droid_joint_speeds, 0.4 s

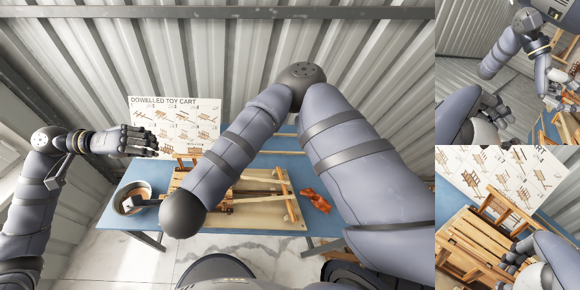R joints 105 -1 -104 131 68 -99 142, 326 35 154, 2 0 -100, 99 -15 2, 10, tips 15 33 124, 23 58 126, 6 58 125, -10 43 56, -22 42 51. L joints 23 41 -3 114 124 -79 -73, 418 149 269, 21 -73 -65, 36 67 -65, 20, tips 15 -29 124, 21 -64 126, 4 -64 125, -12 -65 122, -28 -67 110. Torso joints 674. Base. Camera 130 -9 586, 68 -8 -73, -11 -99 0

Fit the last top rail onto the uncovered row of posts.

[0.00, 0.00, 0.00, 0.00, 0.00, 0.00, 0.00, 0.87, -0.004, -0.036, 0.009, 0.003, 0.023, 0.007, -0.001, 0.017, 0.005, 0.000, 0.000, 0.000, 0.000, 0.000, 0.000, 0.00, 0.00, 0.00, 0.00, 0.00, 0.00, 0.00, 0.79, 0.000, 0.000, 0.000, 0.000, 0.000, 0.000, 0.000, 0.000, 0.000, 0.000, 0.000, 0.000, 0.000, 0.000, 0.000, 0.000, 0.000, 0.000, 0.000]
